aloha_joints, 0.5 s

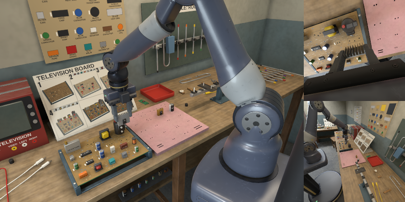R joints -10 37 88 0 55 27, 508 81 133, 0 -1 -100, -28 -96 1, 49. Torso joints 525. Base. Camera -31 540 564, 57 -67 -47, -78 -63 -4
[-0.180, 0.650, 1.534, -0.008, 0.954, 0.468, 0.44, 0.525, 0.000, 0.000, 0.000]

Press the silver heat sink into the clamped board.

[-0.184, 0.767, 1.566, -0.002, 0.804, 0.469, 0.35, 0.525, 0.000, 0.000, 0.000]
